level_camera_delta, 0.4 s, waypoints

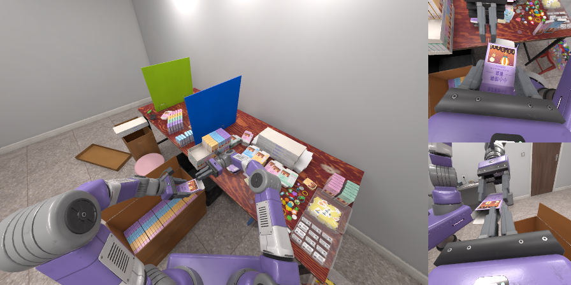R -79 647 408, -80 0 -60, -60 0 80, 12. L -139 644 341, 67 67 32, 41 2 -91, 62. Camera 895, 0 70 72, 100 0 0

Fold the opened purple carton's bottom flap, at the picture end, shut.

R517502508500509501500 L500500500500500500495
